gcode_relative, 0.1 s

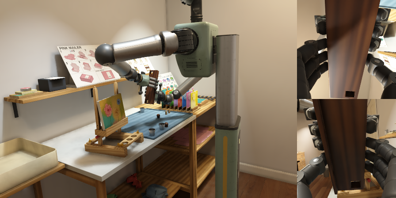R 399 -119 258, 14 90 42, 99 -14 -2, 56, tips 0 -37 145, 23 36 147, 0 36 147, -23 36 146. L 398 -124 306, -15 -90 -41, 99 -15 -2, 56, tips 0 38 145, 23 -36 147, 0 -36 146, -23 -36 146. Base. Camera -269 1330 560, 42 -88 -21, -91 -42 -6

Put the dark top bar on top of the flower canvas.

T1 G91 G1 X0.0 Y0.0 Z0.0 A0.0 B0.0 C0.0 S59.1
T1 M100 (thumb) 0.0 -1.0 0.0
T1 M100 (index) 0.0 2.8 0.1
T1 M100 (middle) 0.0 2.8 0.1
T1 M100 (ring) 0.0 2.8 0.1
T2 G91 G1 X0.0 Y0.0 Z0.0 A0.0 B0.0 C0.0 S41.4
